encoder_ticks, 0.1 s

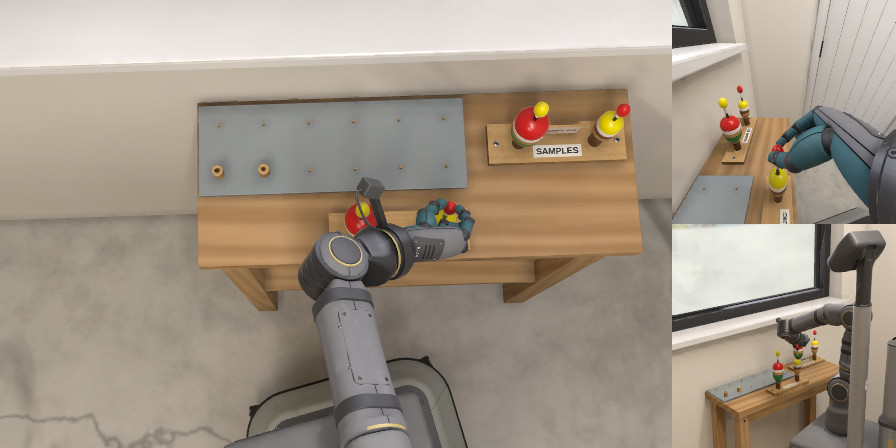R joints -6 -13 -10 128 118 -68 -17, 380 -190 177, 56 -39 -73, -57 -82 0, 3, tips 13 28 104, 13 51 105, 6 37 54. Torso joints 443. Camera 187 6 1318, 18 -5 -98, -27 -96 -1
1984,1898,1937,3505,3391,1274,1852,3,13,28,104,13,51,105,6,37,54,443

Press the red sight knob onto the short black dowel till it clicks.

1985,1908,1937,3517,3384,1285,1871,0,14,35,102,14,46,103,6,37,54,443
